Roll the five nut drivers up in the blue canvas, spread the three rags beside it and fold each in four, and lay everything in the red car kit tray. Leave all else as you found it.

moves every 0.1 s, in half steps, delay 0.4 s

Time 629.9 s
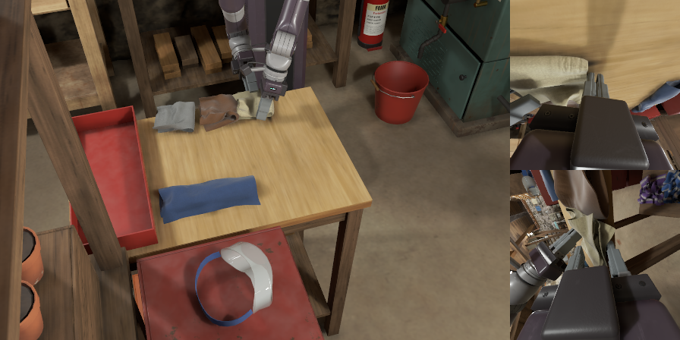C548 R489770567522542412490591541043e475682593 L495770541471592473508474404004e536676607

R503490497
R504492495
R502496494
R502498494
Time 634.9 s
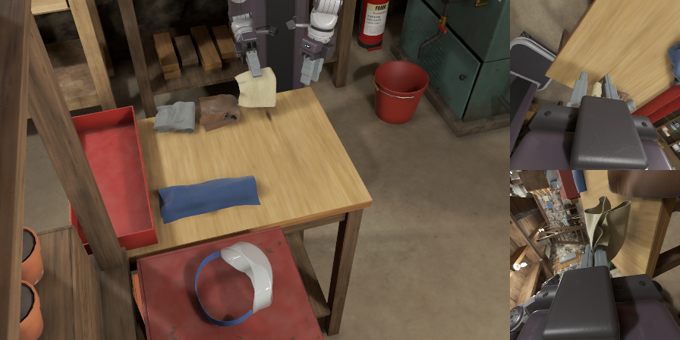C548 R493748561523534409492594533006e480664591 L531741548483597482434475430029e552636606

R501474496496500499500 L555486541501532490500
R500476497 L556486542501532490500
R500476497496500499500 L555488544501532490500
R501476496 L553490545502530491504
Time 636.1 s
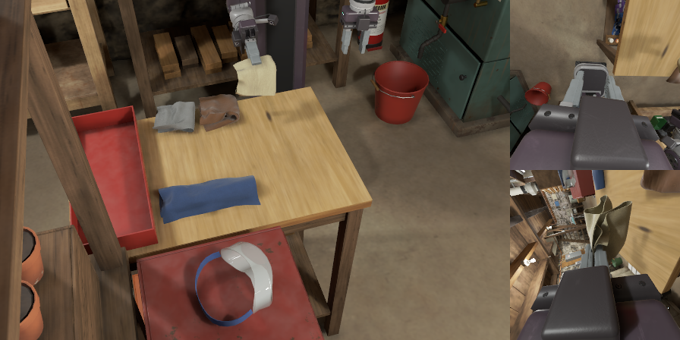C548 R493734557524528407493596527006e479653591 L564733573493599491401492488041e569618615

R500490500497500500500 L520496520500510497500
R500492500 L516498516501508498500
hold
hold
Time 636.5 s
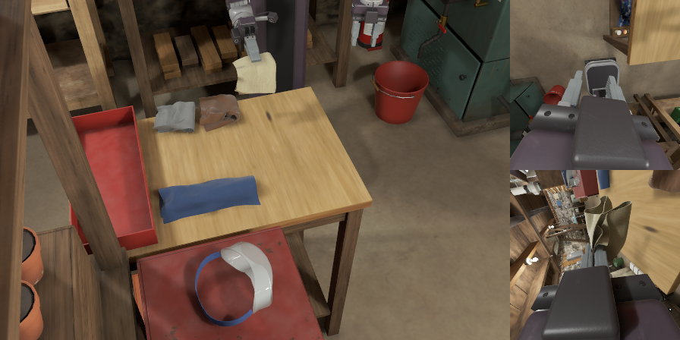C548 R492731556524527407494596526006e479650591 L572732579495600493400495504045e573614618

hold
L500498503
hold
hold
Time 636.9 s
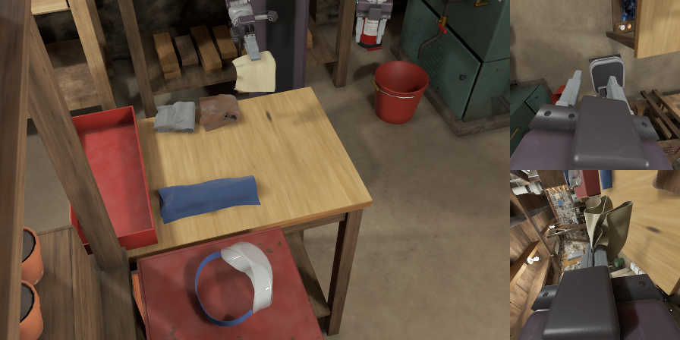C548 R492730556524526406493597525006e478649591 L575731582496600494401496510049e575613620

R500498503
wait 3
B501498500
B502493500
B504485500
B507476500
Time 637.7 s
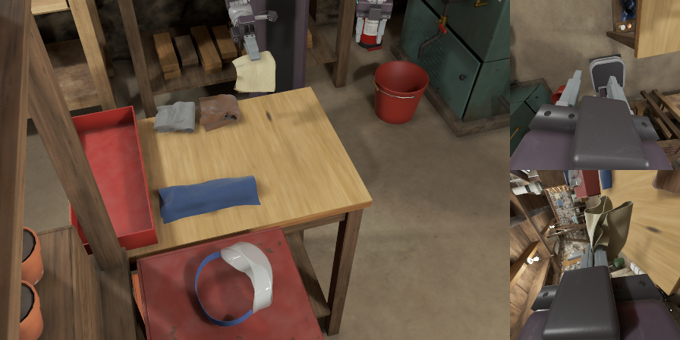C548 R492730556524526406493597525006e478649591 L575731582496600494401496510049e575613620

B510467500
B512461500
B514454501
B516448501
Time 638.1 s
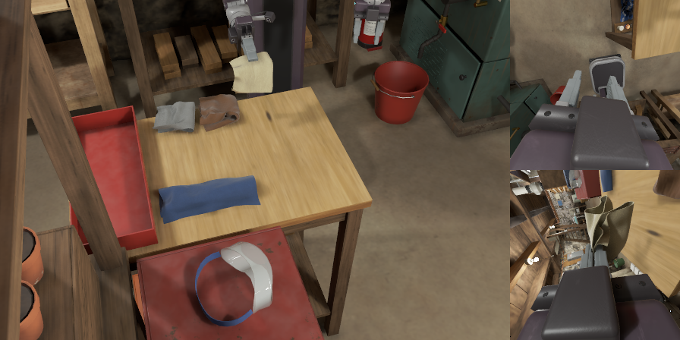C548 R489729554524526406493597525006e476649590 L573731581495600494401496510049e572613618

B517443500
B518439500
B519436501
B520433501
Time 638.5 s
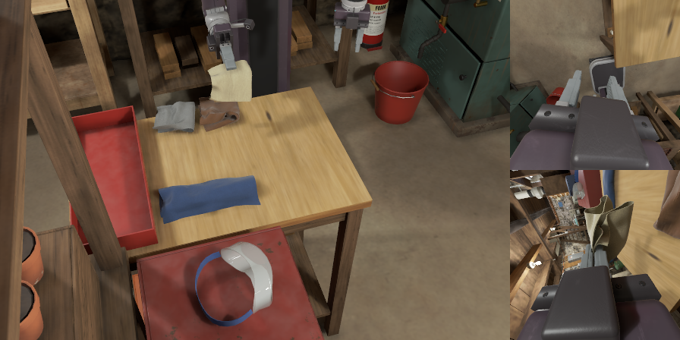C548 R473730544524526406493597525006e461649581 L556731571496600494401496510049e558614609

B520433500
B521431500
B521432500
B520435501
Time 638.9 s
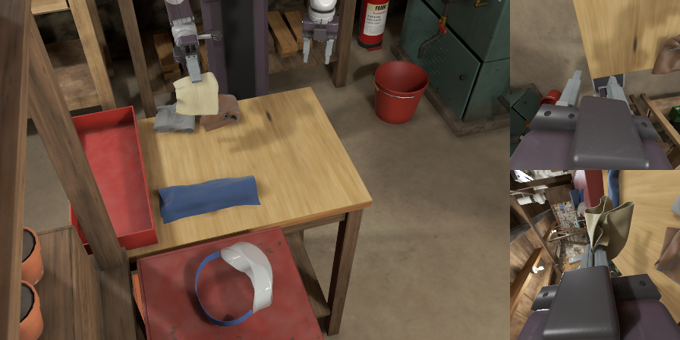C548 R449730530524526406493597525006e438649567 L532731557496600494401496510049e534613596

B519437501
R500498503 B517442500
B516447500
B515451500
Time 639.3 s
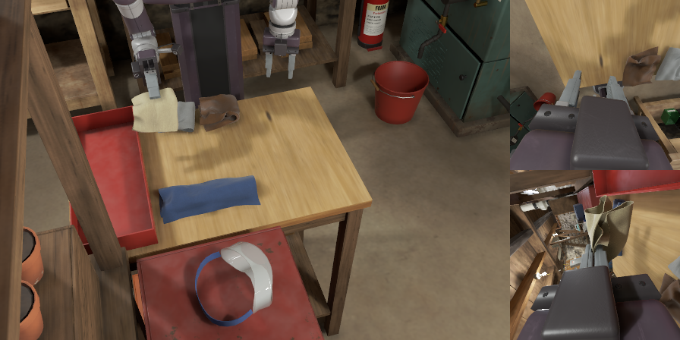C548 R422730514524526406493597525006e412649552 L506731541496600494401496510049e508613580

B513457500
B510465500
B508473501
B506481500
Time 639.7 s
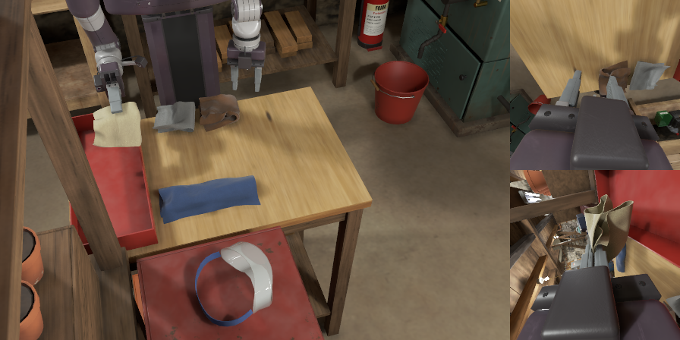C548 R400730501524526406493597525006e389649538 L484731528496600494401497509049e486613566

B503489500
hold
hold
hold
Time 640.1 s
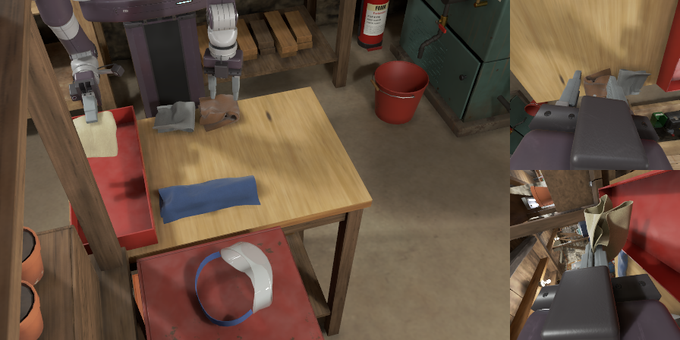C548 R387730493525526407494597525006e375649529 L471731520496600494400497509049e472613558

hold
hold
hold
hold
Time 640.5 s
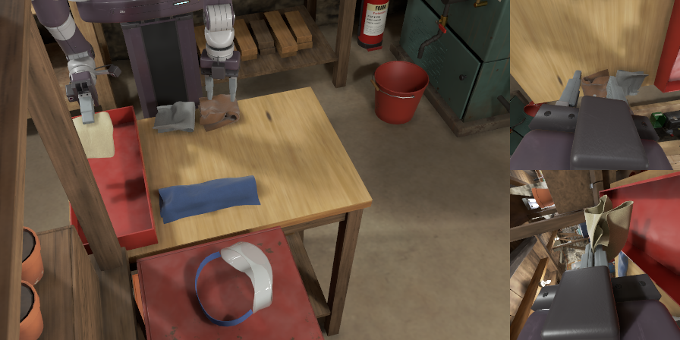C548 R387730492524526406493597525006e373649528 L470731519496600494400496509049e469613557

hold
R502498501
R505498491
R510498479500500500500
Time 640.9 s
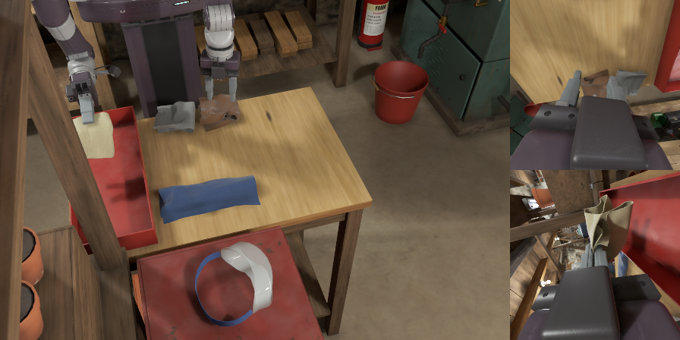C548 R386730492524526406493597525006e372649528 L470731519496600494401496509049e469613556

R516498469
R519498461503502500500
R522498456
R523498451504500501500
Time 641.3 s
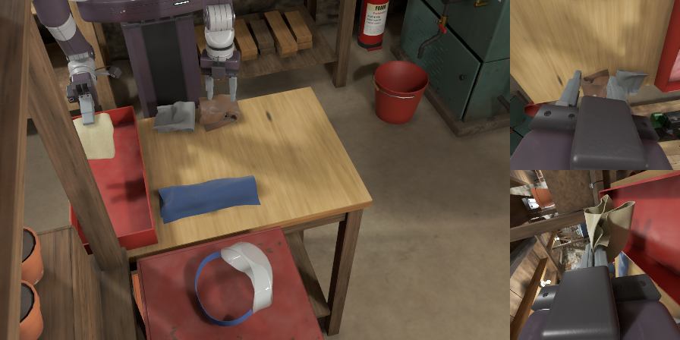C548 R387730491524526406493597525006e373649528 L470731519496600494401496509049e469613556

R524498450
R524496447504502501500
R523498448
R523498448504500501500
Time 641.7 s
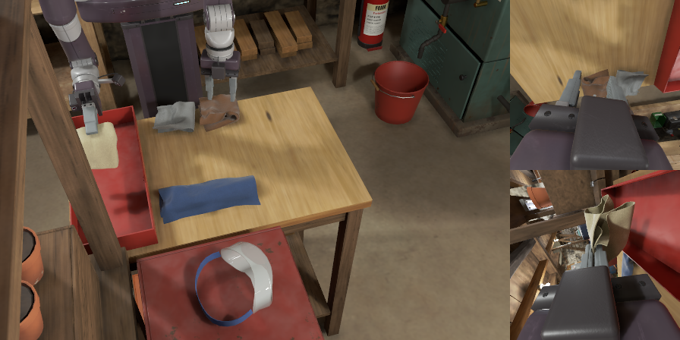C548 R391730481524527407494596526006e378647527 L470731519496600494401496509049e469613556

R524500450
R521504450504500501500
R523508448506500502500
R523512448506500502500
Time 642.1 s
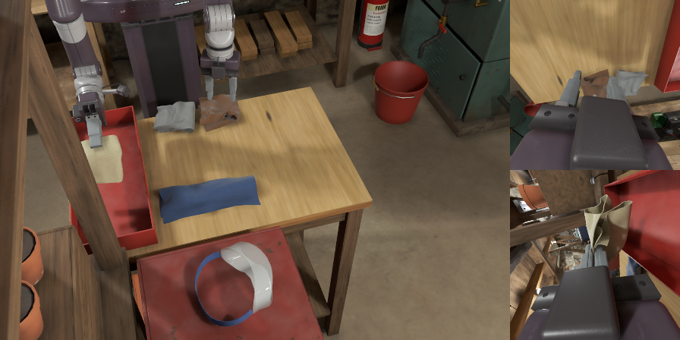C548 R396730469523530407493595529006e383644526 L470731519496600494401496509049e469613556

R523516448504500501500
R523518451504500501500
R519522456507500501500
R515526460509500502500
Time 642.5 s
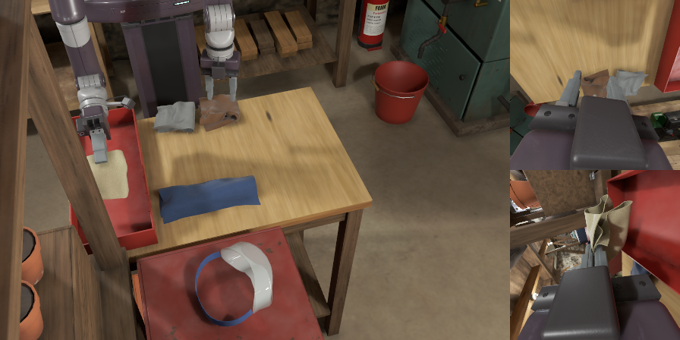C548 R401731457523534409492594533006e385644524 L470731519496600494400496509049e469613557

R510534464509500502500
R509542468506500502500
R506546474506500502500
R504540483506500502500
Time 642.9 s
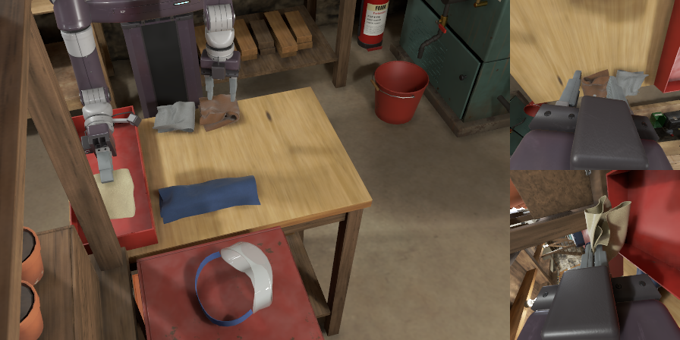C548 R406736446522538410491593537006e388649522 L470731519496600494401496509049e469613557

R501522493
R499506502
hold
hold
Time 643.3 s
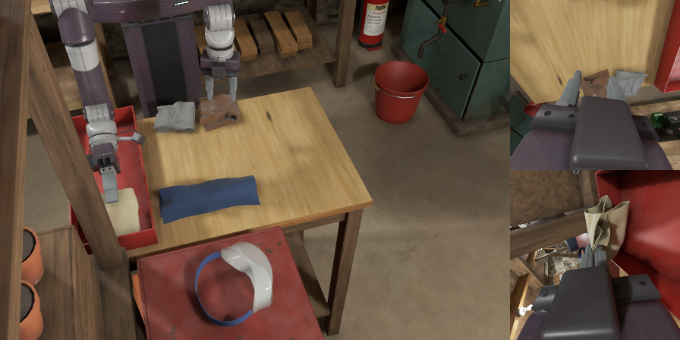C548 R408745439522543412490590541006e389657520 L470731519496600494401496509049e469613557

hold
hold
hold
R502510504503500500500
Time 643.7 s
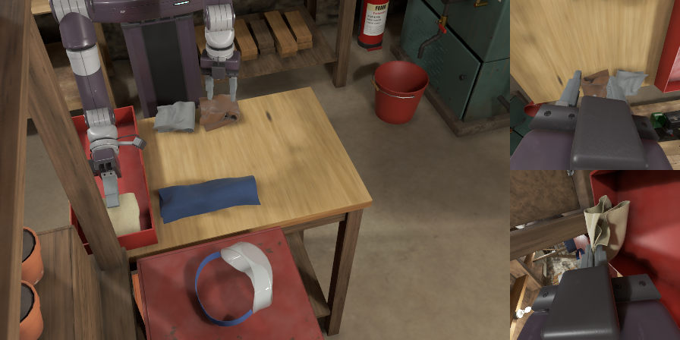C548 R408747439521543412489590542006e389660519 L470731519496600494401496509049e469613557

R504522508504500501500
R501530514506500502500
R499532520509500502500
R496530526509500502500
R495530530509500502500
R494528529512500502500
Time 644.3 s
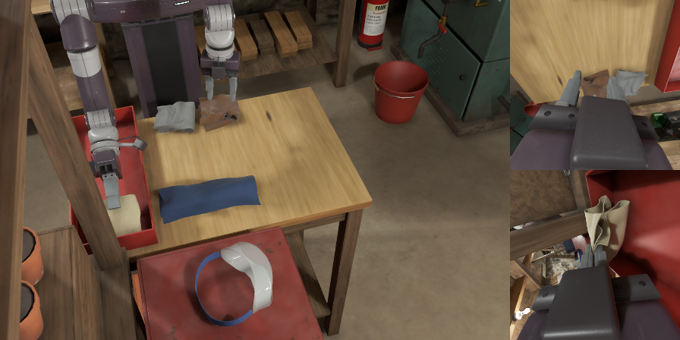C548 R408750439521545413489589544006e389661519 L470731519496600494401496509049e469613557

R494528529512500502500
R494526529512500502500
R494524532513500503500
R494520532515500504500
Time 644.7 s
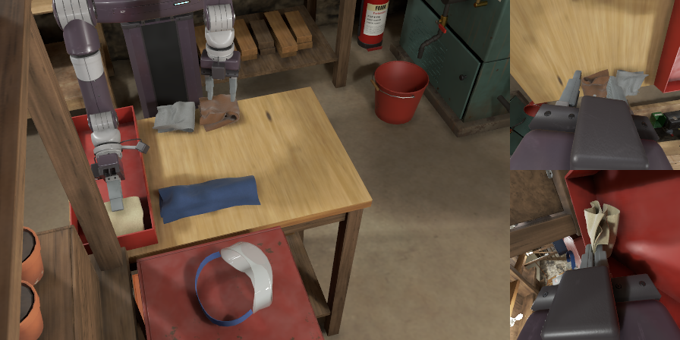C548 R408757444521550416488586549006e390664519 L470731519496600494401496509049e469613557

R493520530515500504500
R494516526513500503500
R496512520513500503500
hold
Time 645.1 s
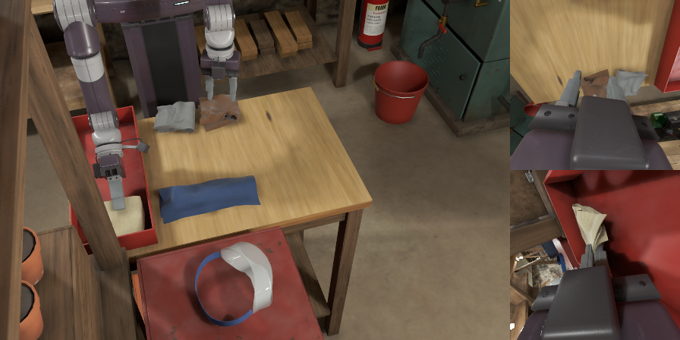C548 R406763450520558421487581556006e390665520 L470731519496600494401496509049e469613557

R499500504
hold
hold
R500496503500500500505
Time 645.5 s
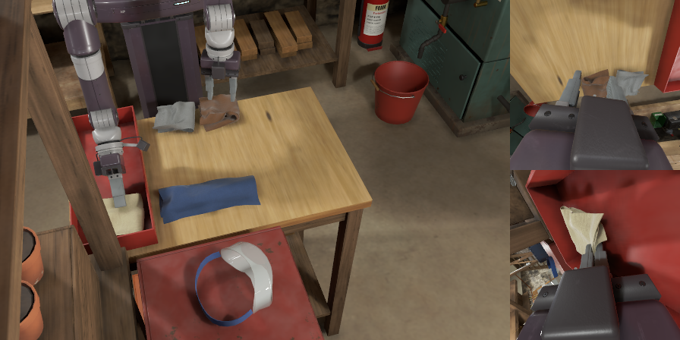C548 R405767455518566427484575564006e390663520 L470731519496600494401496509049e469613557

R500494503500500500516
R500492503502500501500
R499492504504500501500
R498494512507500501500
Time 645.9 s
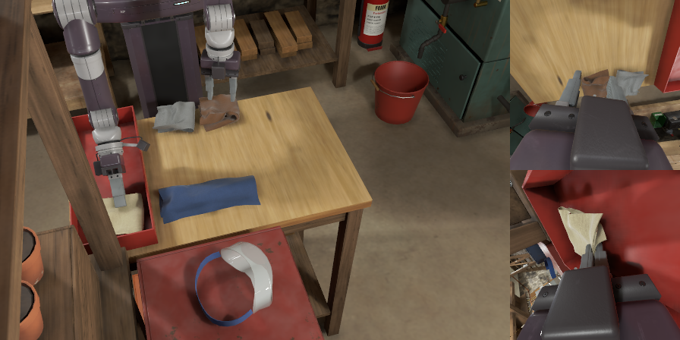C548 R405767455518567428484574565010e390663520 L470731519496600494401496509049e469613557

R494496519509500502500
R494496526510500503500
R491494532512500502500
R492494535513500503500
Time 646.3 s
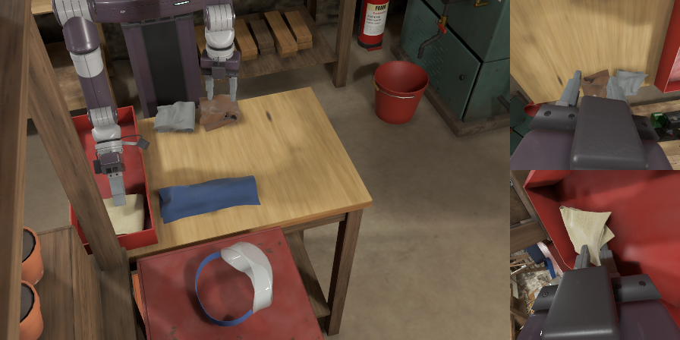C548 R405766456517569429484573567022e390662520 L470731519496600494401496509049e469613557

R492494535515500504500
R492490535513500503500
R490486533509500502504
R487476534
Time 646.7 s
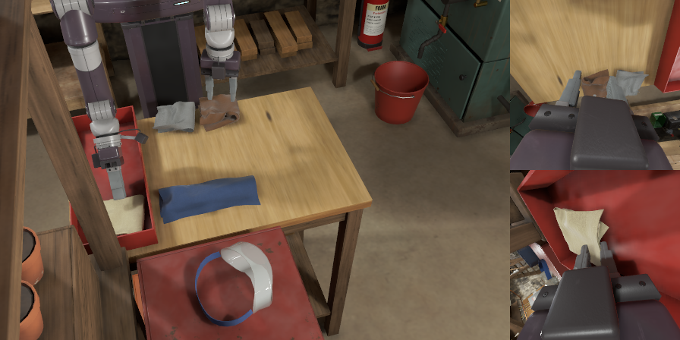C548 R403765462516574435483567572022e390657520 L470731519496600494401496509049e469613557

R486464532502500501504
R484452531
R483444530500500500505
R480438533498500499500
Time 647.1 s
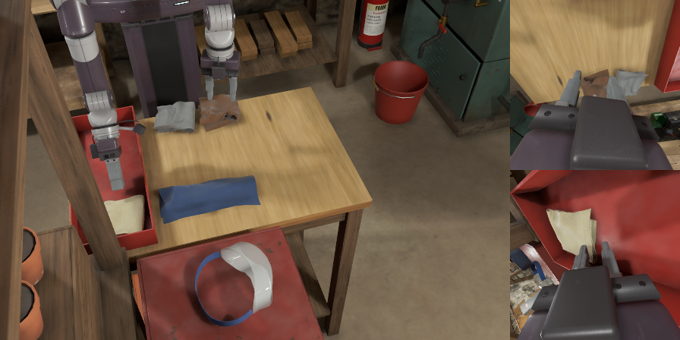C548 R401763469514580441481561577026e389652521 L470731519496600494401496509049e469613557

R479438534496500499505
R480444533493500499500
R484456525494500498500
R491474514496500499500
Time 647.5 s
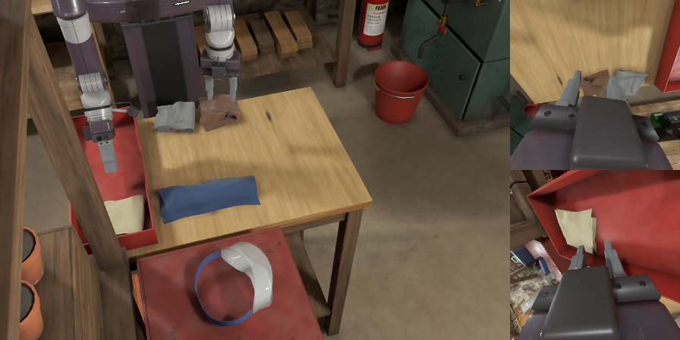C548 R398753475514580441481561577035e387641524 L470731519496600494401496509049e469613557

hold
hold
hold
hold
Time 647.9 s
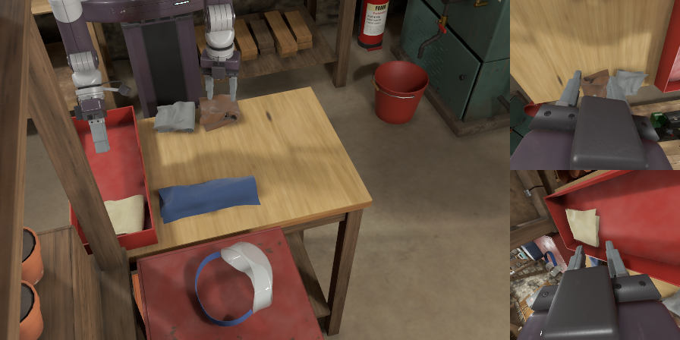C548 R394742481515577438482564575040e384630529 L470731519496600494401496509049e469613557

B498505500
B494514500
R502496504 B490524500
B486533500
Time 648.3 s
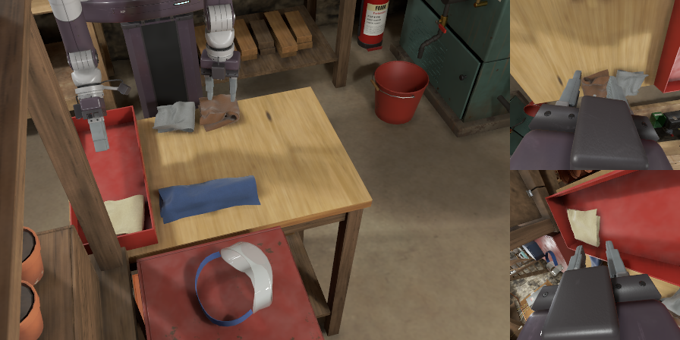C548 R394742481515577438481564574040e383630529 L470731519496600494401496509049e469613556

B483540500
B479548501
B477554501
B475559500
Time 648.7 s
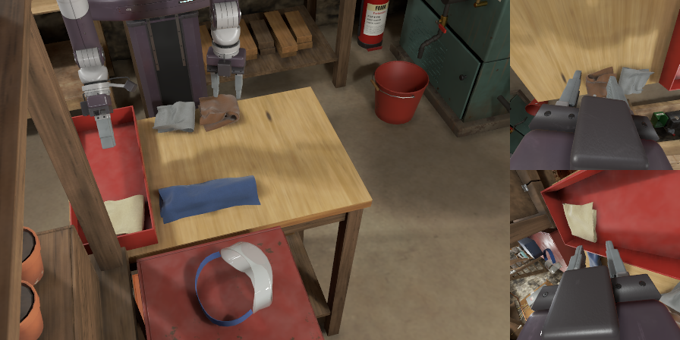C548 R399742486515577438482564575040e388630533 L475731524496600494400497509049e474613560

B474561500
B473563501
B473562501
B474561500
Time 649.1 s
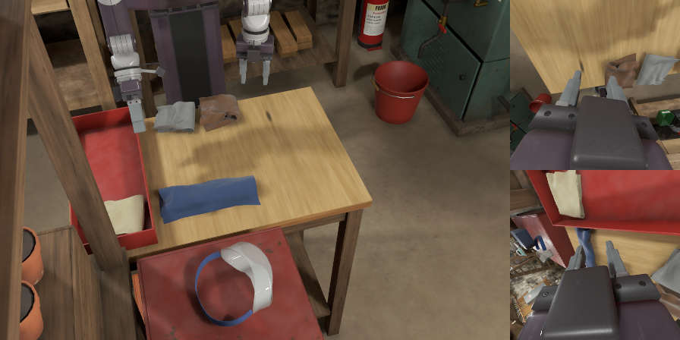C548 R418742500515577438481564574040e405630546 L494731538496600494400497509049e491613574

B475557500
B478552500
B480546501
B484539500
